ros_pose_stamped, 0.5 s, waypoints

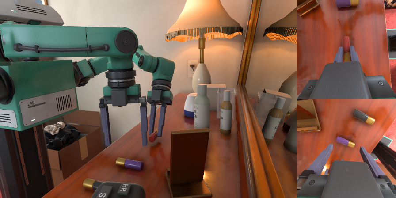R 479 -93 876, -1 0 -100, -95 -31 1, 80. L 491 70 832, 1 -48 -88, -100 -3 1, 18. Camera 713 -472 1076, -39 89 -22, 92 39 -5
right_pose: {position: {x: 0.4786, y: -0.0930, z: 0.8758}, orientation: {x: 0.811, y: -0.586, z: -0.003, w: 0.001}}
right_gripper: {position: 0.0800}
left_pose: {position: {x: 0.4914, y: 0.0698, z: 0.8319}, orientation: {x: 0.694, y: -0.676, z: 0.177, w: 0.176}}
left_gripper: {position: 0.0185}

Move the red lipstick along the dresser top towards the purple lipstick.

right_pose: {position: {x: 0.4809, y: -0.0904, z: 0.8555}, orientation: {x: 0.706, y: -0.708, z: -0.003, w: 0.003}}
left_pose: {position: {x: 0.4917, y: 0.0670, z: 0.8165}, orientation: {x: 0.683, y: -0.686, z: 0.175, w: 0.180}}
left_gripper: {position: 0.0385}
